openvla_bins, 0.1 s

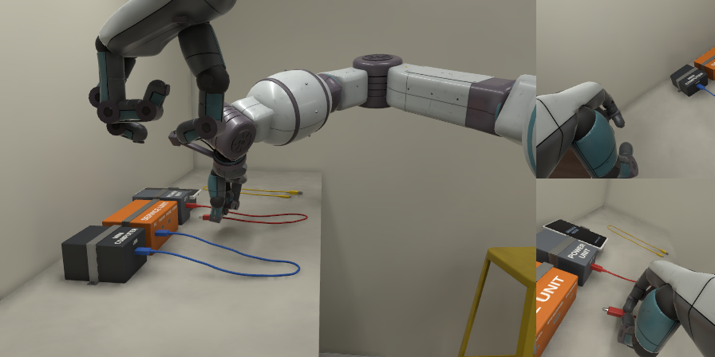R -107 93 976, -18 95 25, 24 -21 95, 0, tips 24 46 133, 28 66 135, 9 55 82. L -106 -34 436, -1 98 22, 99 4 -16, 16, tips 24 -32 133, 25 -84 135, 9 -54 93. Base. Camera 337, 0 -98 -22

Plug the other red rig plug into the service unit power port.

122 128 129 130 131 129 0 128 128 128 128 128 128 128 128 128 128 128 128 128 128 128 36 128 128 128 128 128 128 128 128 128 128 128 128
